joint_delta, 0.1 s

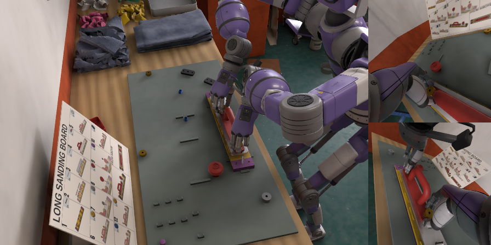R joints 139 42 -128 132 43 -42 74, 427 -52 67, 0 1 -100, 77 64 1, 25, tips 15 26 124, 24 66 125, 6 67 126, -10 40 65. L joints 124 31 -110 126 66 -106 151, 429 131 68, 0 0 -100, -56 -83 0, 25, tips 15 -26 124, 24 -66 126, 6 -67 125, -10 -40 66. Torso joints 392. Base. Camera 695 855 915, -9 -71 -70, -98 19 -7

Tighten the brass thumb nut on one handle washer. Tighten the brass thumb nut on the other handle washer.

R485502519498514482486492t500504500i500495500m500494500r500500500 L500501498501496503496492t500496500i500506500m500505500r500500500 T501 B500500500
